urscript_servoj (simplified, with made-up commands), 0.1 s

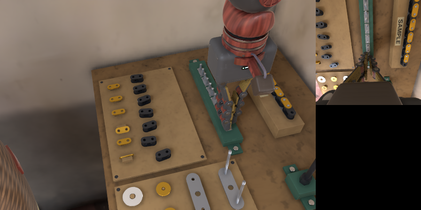R joints 20 32 29 91 1 27 -84, 565 -188 807, 0 0 -100, 90 -43 0, 4. Torso joints 246. Base. Camera 249 -407 1281, 37 53 -76, 78 -62 -6
servoj([0.3416, 0.5627, 0.5115, 1.5896, 0.0096, 0.4755, -1.4735])
rq_move(248)
set_torso([0.246])
set_base([0.000, 0.000, 0.0000])

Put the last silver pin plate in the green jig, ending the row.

servoj([0.3418, 0.5661, 0.5129, 1.5876, 0.0098, 0.4722, -1.4735])
rq_move(255)
